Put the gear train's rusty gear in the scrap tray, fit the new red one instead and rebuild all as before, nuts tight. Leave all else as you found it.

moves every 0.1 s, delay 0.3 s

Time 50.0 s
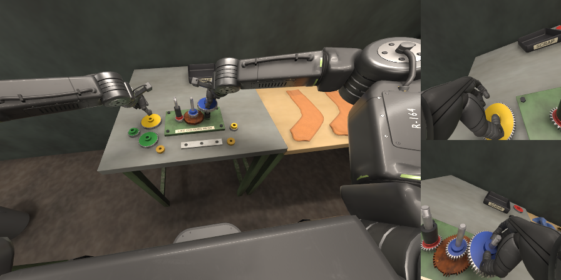C554 R497583359471596501503500600012t514521592i514554593m505538553r492536547l482535543e581531310 L445589356524596516556500417022t514485591i513436592m506463562r492466555l482467550e395530276

R551491513e535506484 L559469499500480500500e572454521
R558506515e537514483 L561476499500480501500e581455516
R558519516e536519484 L557494499501481501500e580472515
R553528515e531521485 L550514499501483500500e570494518
R537540510e521522491 L535537499501488500500e549514520
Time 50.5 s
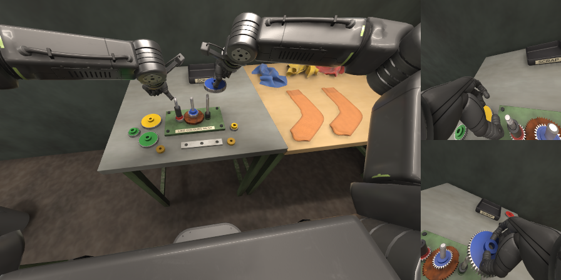C555 R509571363471596501503500600012t515522592i514554593m505538553r492536547l482535543e592529303 L466577356520596521575499434022t514485591i513436592m506463562r492466555l482467550e421513286

R521551506e511524498 L519550499500493500500e531525520
R508559501e503525503 L507552499e517528517
R502560499e497526507 L501546499
R500556498e496525507 L500535498
R499548498e495522507 L500526498i501503500e500521509
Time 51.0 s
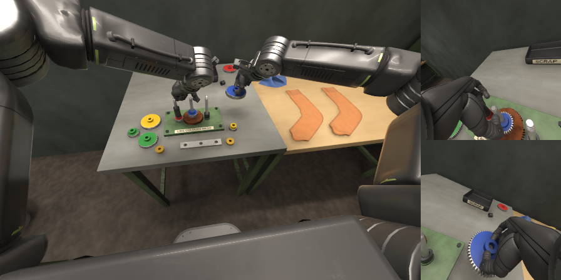C555 R526587368471596501503500600012t515522592i514555593m505538553r492536547l482535543e599538300 L482588357514596525587501450022t514485591i513436592m506463562r492466555l482467550e440516293

R499536498e495517506 L500515498t501494500i501505500e499515506
R498525498t501516491i504483489e496512504 L499508499t501491500i501505500
R498514498t500506497i501494497e498507502 Li500505500
R499507498t500499500i500501500e499504501 Lt499499500i500505500
Rt500498500i500501500e500501500 Lt499501499i500503499
